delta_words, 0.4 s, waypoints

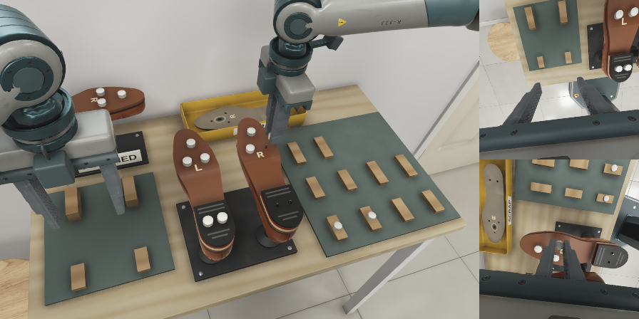R 107 524 492, 1 100 0, 31 0 -95, 17. L -184 460 262, 0 100 0, 95 0 31, 77. Base. Camera 736, 6 78 62, 100 -7 0

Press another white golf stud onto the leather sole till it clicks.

R left 9 down 17 near 1 tipleft 1 close 17 L right 1 tipaway 0 B500500500
